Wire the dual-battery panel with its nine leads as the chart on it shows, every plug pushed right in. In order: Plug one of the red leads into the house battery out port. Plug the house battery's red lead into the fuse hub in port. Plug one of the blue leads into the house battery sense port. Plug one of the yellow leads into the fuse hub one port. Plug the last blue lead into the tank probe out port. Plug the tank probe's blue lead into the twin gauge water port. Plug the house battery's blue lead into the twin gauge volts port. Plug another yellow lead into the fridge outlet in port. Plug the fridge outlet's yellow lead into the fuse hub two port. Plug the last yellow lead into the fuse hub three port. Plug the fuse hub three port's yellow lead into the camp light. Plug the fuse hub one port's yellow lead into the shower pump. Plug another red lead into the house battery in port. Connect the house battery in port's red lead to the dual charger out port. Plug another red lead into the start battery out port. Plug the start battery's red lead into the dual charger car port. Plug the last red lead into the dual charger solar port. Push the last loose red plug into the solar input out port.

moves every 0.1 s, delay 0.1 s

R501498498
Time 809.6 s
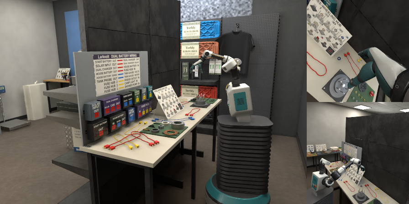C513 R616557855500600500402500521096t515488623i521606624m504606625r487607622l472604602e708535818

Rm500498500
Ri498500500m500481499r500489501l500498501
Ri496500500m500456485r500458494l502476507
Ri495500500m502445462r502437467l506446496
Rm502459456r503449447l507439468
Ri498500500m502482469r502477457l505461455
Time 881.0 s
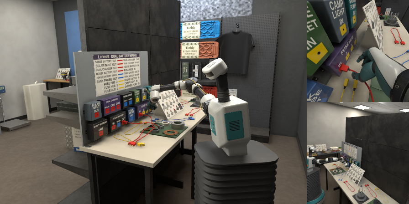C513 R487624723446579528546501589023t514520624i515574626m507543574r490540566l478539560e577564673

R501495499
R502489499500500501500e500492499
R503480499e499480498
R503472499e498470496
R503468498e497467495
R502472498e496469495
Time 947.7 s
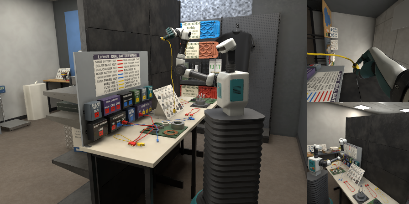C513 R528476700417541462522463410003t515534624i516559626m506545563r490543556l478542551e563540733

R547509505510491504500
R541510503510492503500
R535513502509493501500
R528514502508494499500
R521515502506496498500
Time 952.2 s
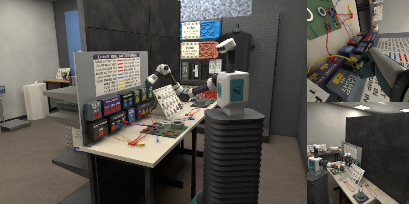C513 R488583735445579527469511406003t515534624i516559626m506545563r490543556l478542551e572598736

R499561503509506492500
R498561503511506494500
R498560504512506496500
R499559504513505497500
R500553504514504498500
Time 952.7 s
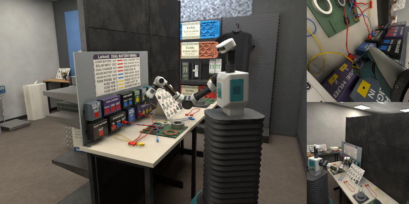C513 R487615738458579544463530412003t515534624i516559626m506545563r490543556l478542551e576612725

R501544502513503498500
R502533501510502499500
R502520500507501499500
R501508500504500500500
hold
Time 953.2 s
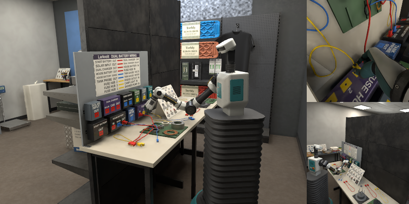C513 R488635740463571560461547421003t515534624i516559626m506545563r490543556l478542551e581620717

R501498499
hold
R501498499
R499498500
R497499501500499501500
R496499502
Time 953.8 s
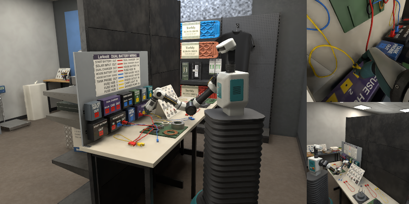C513 R487636740463570561461548421003t515534624i516559626m506545563r490543556l478542551e581621716

R496499502
R496498502500499500500
hold
R499498501
R499498500
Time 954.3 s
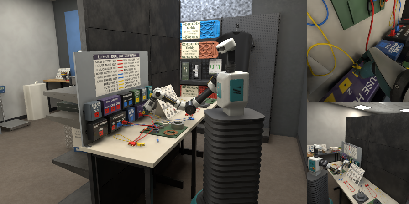C513 R485636741462570560462547421003t515534624i516559626m506545563r490543556l478542551e580619716

R498498500t502527489i505472487
R498498500
R498498501
R498498501
hold
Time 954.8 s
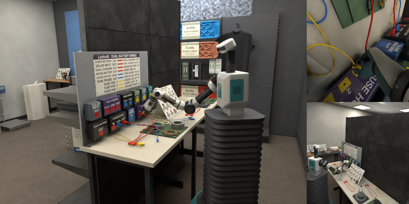C513 R484636742462570560462547421001t514535624i517557626m506545562r490543556l478542551e579619716

hold
Rt505526489
hold
hold
hold
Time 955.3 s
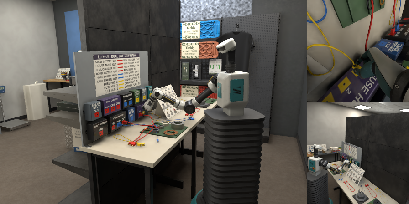C513 R484636742462570560462547421001t514535624i517556625m506545562r490543556l478542551e579618716

hold
hold
hold
hold
hold
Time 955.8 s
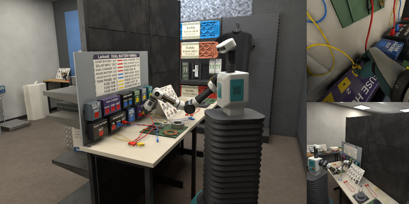C513 R483636742462570560462547420001t514535624i517556625m506545562r490543556l478542551e579618716

Rt506526489i504475488
hold
hold
hold
hold
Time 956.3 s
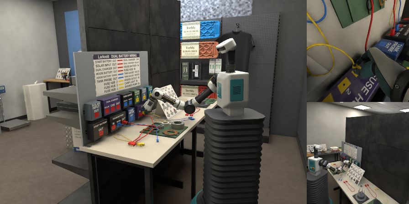C513 R483636742462570560462547420001t515535624i516556625m506545562r490543556l478542551e579618716

hold
hold
hold
hold
hold
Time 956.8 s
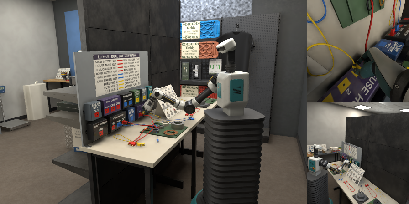C513 R483636742461570560462547420001t515535624i516557625m506545562r490543556l478542551e579618716

hold
hold
hold
hold
hold
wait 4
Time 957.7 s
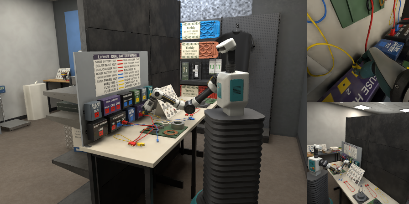C513 R483636742461570560462547420002t515534624i516557626m506545562r490543556l478542551e579618716

hold
hold
hold
hold
hold
hold
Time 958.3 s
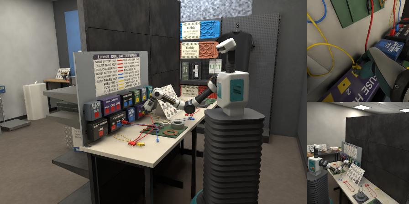C513 R483636742461570560462547420003t515533625i516558626m506545562r490543556l478542551e579618716

hold
hold
hold
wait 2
Rt507528488i505475488
hold
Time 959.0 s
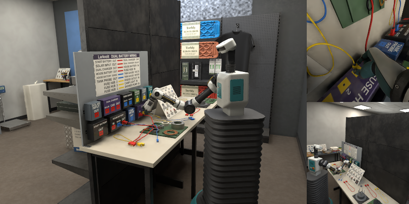C513 R483636742461570560462547420003t514533625i516558626m506545562r490543556l478542551e579618716

hold
hold
hold
hold
hold
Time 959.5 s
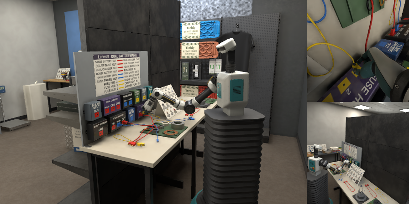C513 R483636742461570560462547420003t515533625i516558626m506545562r490543556l478542551e579618716

hold
R501497503501498500500t506531486i506471486
R501496505500497500500i506471485
R500496505500497500500t506532486
R499498504i506470485
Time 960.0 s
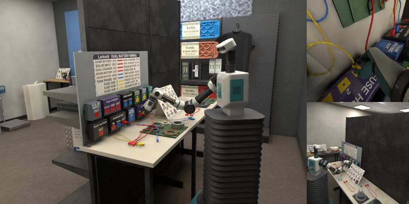C513 R483636742460570559464547419003t515534624i516558626m506545562r490543556l478542551e579618717

R498498503
R497496502
R497494502
R497494503
R498495504
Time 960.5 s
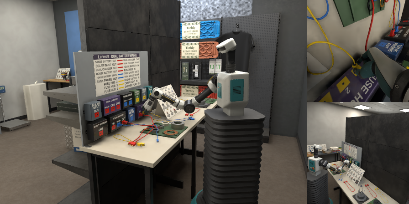C513 R482636743460571558466547419003t516534625i516558625m506545562r490543556l478542551e578617718

R499497505
R499499505t503529486
R499500504t501527487
R498499503
R498497502
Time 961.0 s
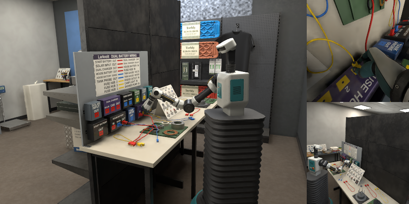C513 R482636744460571558466547419000t519538624i516558626m506545562r490543556l478542551e577616718

hold
hold
hold
R500497502
Rt500526488i506469484
R500497503
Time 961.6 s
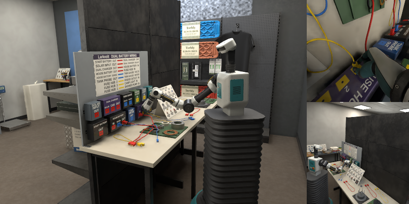C513 R481635744460571558466547419000t518537624i516559626m506545562r490543556l478542551e577616718

R499497503
R499497504
R498497504
hold
hold
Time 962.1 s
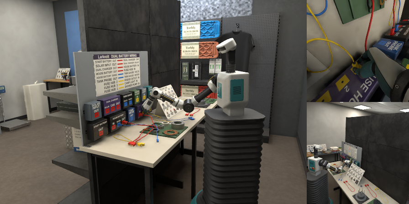C513 R481635744460571558466547419001t518536624i516559626m506545562r490543556l478542551e577615718

R500499500t499521492i504475489
R502500498t500507498i501491497
R502500497t500499500i500501500
R502500498t501498500i500503500
Rt501496500i500504500
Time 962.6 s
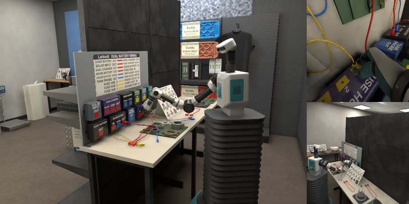C513 R481636744459570558465547419004t518534624i516561626m506545562r490543556l478542551e577616718

Rt499491499i499508499m500499505r500500503l501498502
Rt498491499i499506499m500499504r500499503l501497503
Rt497495500m500499508r500498507l501498505
Rm500500505r500499503
Rr500500502
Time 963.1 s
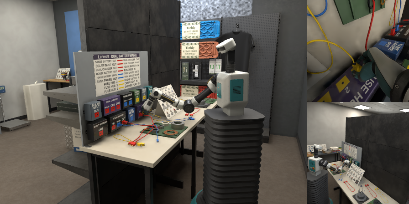C513 R481636744460570558465547419017t516524624i515569625m506544569r490541561l479539555e577616718

Ri500499500m500500502r500500502l500500502
R504497497t500503500i500498500m500500503r500499504l500500503
R509496493t501508499i501494499m500500501r500499502l500500501
R514491489t500502500i500499500m500500502r500500502l501500502
R517485487t500498500m500500502r500500502
R518480486
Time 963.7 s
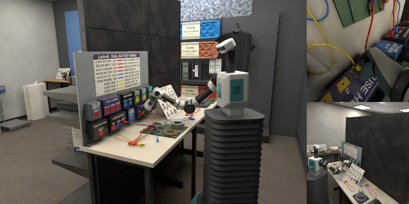C513 R484635742459570558465547419010t516530624i516565625m506544573r490540564l478539558e579618717

R518478485
R519477484498502499500
R521479484493504498500
R523483484487508497500
R525490486481512494500
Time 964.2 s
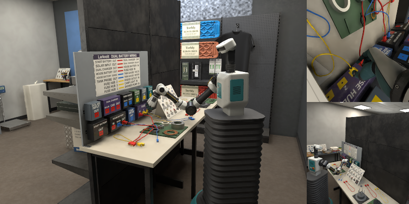C513 R493626734461573557464545418015t515526624i515568625m506544574r490540566l479539560e582621716

R525495488478514492500
R524498489477515490500
R524498489477515489500
R525497490477515488500
R524496491479513487500
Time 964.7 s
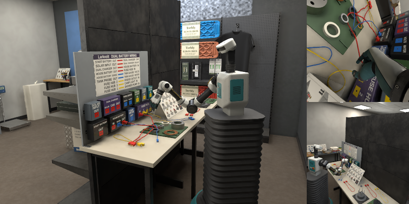C513 R505624728483592535449522417015t515526624i515568625m506544574r490540566l479539560e586620728

R522496492482512488500
R518496493486509490500
R513497494490507492500
R508497496494504495500
hold
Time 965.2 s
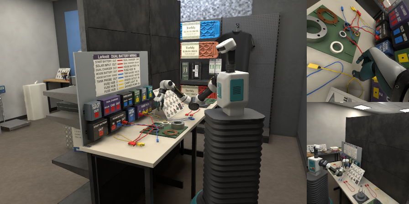C513 R516623724505599510438511422015t515526624i515568625m506544574r490540566l479539560e592616740

R502498499
hold
hold
B499499501
B497497504
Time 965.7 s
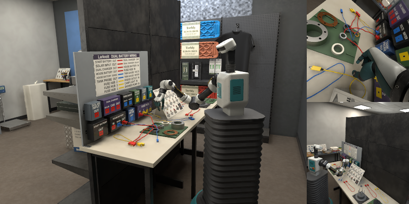C513 R517623723507599508437511423015t515526624i515568625m506544574r490540566l479539560e593615741

B493495508
B489492513
B485489517
B481485521
B478483526
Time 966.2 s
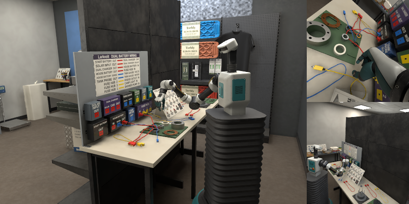C513 R519623722507599508440511421015t515526624i515568625m506544574r490540566l479539560e594615743

B475480530
B472478533
B469476536
B467474539
B465471542
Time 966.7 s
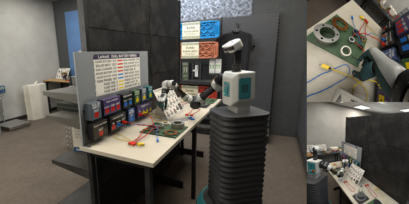C513 R524623720506599509450511414015t515526624i515568625m506544574r490540566l479539560e597615749

B463470544
B461469546
B460468548
B459467548
B458466550
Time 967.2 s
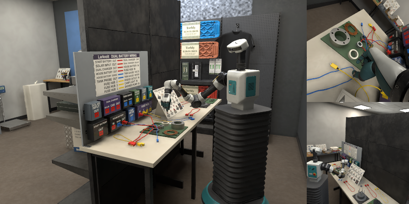C513 R533623717504599510465511407015t515526624i515568625m506544574r490540566l479539560e599615758

B458465550
B459466549
B459466549
B459467549
B460468547
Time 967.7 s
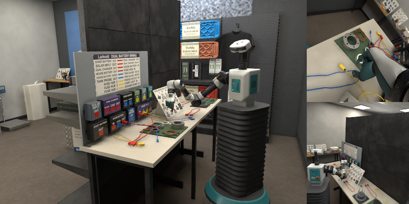C513 R543623717502599510483511402015t515526624i515568625m506544574r490540566l479539560e600615768

B462469546
B464471544
B465473541
B468475537
B471476534
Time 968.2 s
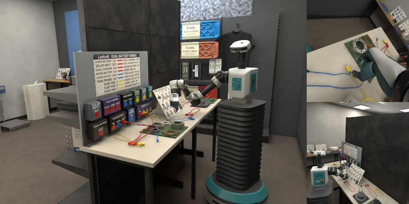C513 R551623717501599511499511401015t515526624i515568625m506544574r490540566l479539560e600615778

B474479531
B476481528
B479484524
B483487520
B487490516
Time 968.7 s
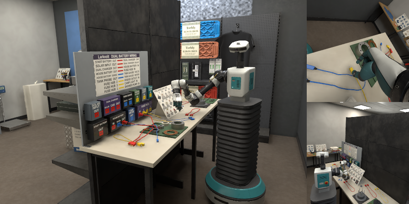C513 R557623719500599510509510401015t515526624i515568625m506544574r490540566l479539560e598615784

B490493511
B494496506
hold
hold
R503499502500498498500
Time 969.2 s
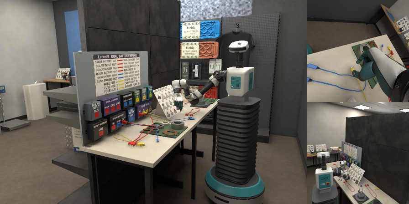C513 R558623719499599510512510401015t515526624i515568625m506544574r490540566l479539560e598615786

R506499506500497495500
R510499512500494491500
R515499516499493487500
R520501522499491482500
R524503526499492478500
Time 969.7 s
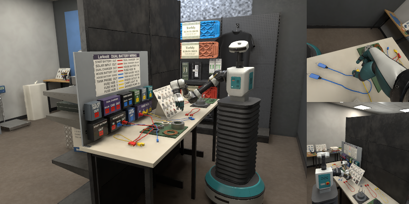C513 R563624724512599511522508403015t515526624i515568625m506544574r490540566l479539560e596612792

R527509531500493474500
R529514534500496472500
R526517532501498473500
R522516527501500476500
R517513520501501482500
